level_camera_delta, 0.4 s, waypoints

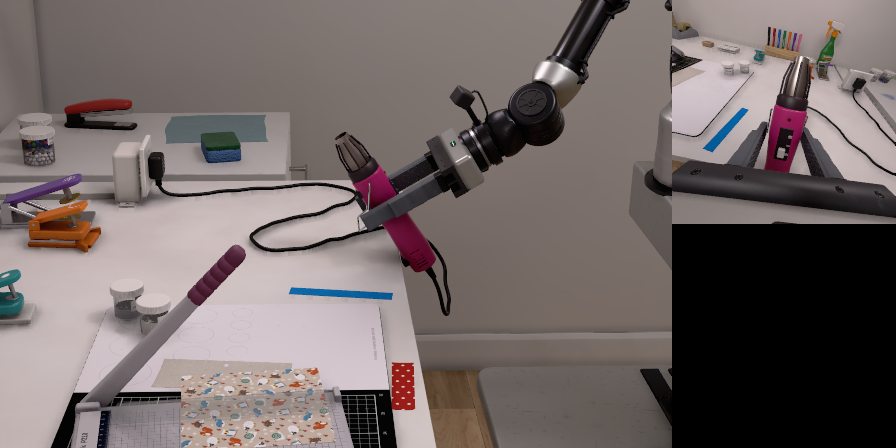R 47 554 1515, -86 50 -5, -8 -4 100, 61. Camera 628, 0 36 93, 100 0 0

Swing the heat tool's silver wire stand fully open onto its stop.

R421447479500500500490
